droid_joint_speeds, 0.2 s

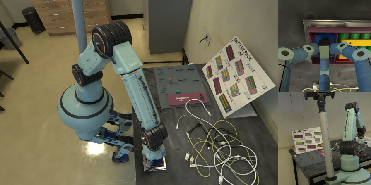R joints 53 28 108 14 39 -124, 258 -383 67, 0 0 -100, 49 87 0, 20, tips 0 -19 146, 15 8 146, -15 8 146. Torso joints 185. Base. Camera 213 -659 880, 1 64 -77, 100 -6 -5

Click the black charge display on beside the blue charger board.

[-0.02, 0.03, -0.01, -0.04, -0.01, 0.09, 0.97, 0.000, 0.000, 0.000, 0.000, 0.000, 0.000, 0.000, 0.000, 0.000, 0.000, 0.000, 0.000, 0.00]
